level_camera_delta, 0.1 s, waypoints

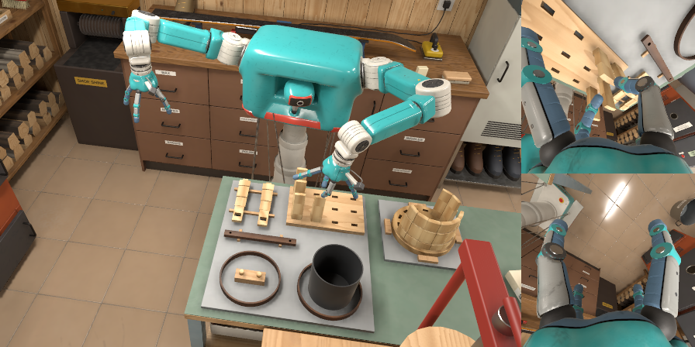R -319 770 1105, -1 100 1, -97 -1 26, 126, tips 0 -73 123, 72 0 123, 0 72 123, -72 0 123. L 237 888 881, -22 97 3, -15 0 -99, 27, tips 0 20 123, 96 0 109, 0 -20 123, -96 0 109. Base. Camera 1060, 3 69 73, 100 -5 0

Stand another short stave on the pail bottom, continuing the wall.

R501499500 L495511500500500500499t500500500i499500501m500500500r499500500
